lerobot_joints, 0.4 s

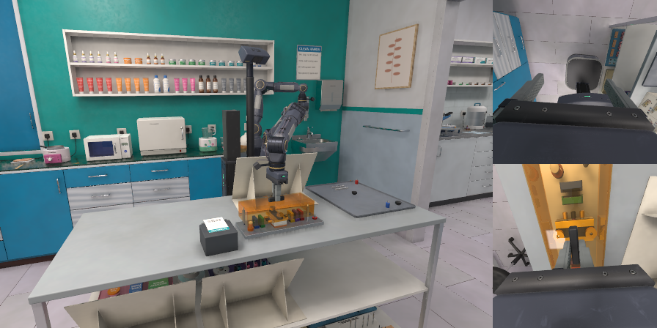R joints 92 42 -40 59 38 70 47, -128 -736 132, 0 -1 -100, -8 100 -1, 14. L joints -19 14 4 87 -19 87 26, 419 151 385, 0 0 -100, 0 -100 0, 110. Torso joints 574. Base. Camera -527 -1747 537, 25 94 -23, 97 -26 -1
{"right_j1.pos": 91.9, "right_j2.pos": 42.3, "right_j3.pos": -39.8, "right_j4.pos": 59.2, "right_j5.pos": 37.9, "right_j6.pos": 69.6, "right_j7.pos": 47.4, "right_grip.pos": 12, "left_j1.pos": -19.3, "left_j2.pos": 14.1, "left_j3.pos": 4.1, "left_j4.pos": 87.1, "left_j5.pos": -19.3, "left_j6.pos": 87.4, "left_j7.pos": 25.7, "left_grip.pos": 100, "t1.pos": 574.4, "forward.pos": 0.0, "left.pos": 0.0, "turn_left.pos": 0.0}

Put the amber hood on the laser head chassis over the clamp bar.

{"right_j1.pos": 92.0, "right_j2.pos": 43.3, "right_j3.pos": -39.4, "right_j4.pos": 59.5, "right_j5.pos": 38.3, "right_j6.pos": 68.4, "right_j7.pos": 47.2, "right_grip.pos": 7, "left_j1.pos": -19.3, "left_j2.pos": 14.1, "left_j3.pos": 4.1, "left_j4.pos": 87.1, "left_j5.pos": -19.3, "left_j6.pos": 87.3, "left_j7.pos": 25.7, "left_grip.pos": 100, "t1.pos": 574.5, "forward.pos": 0.2, "left.pos": 0.0, "turn_left.pos": 0.0}
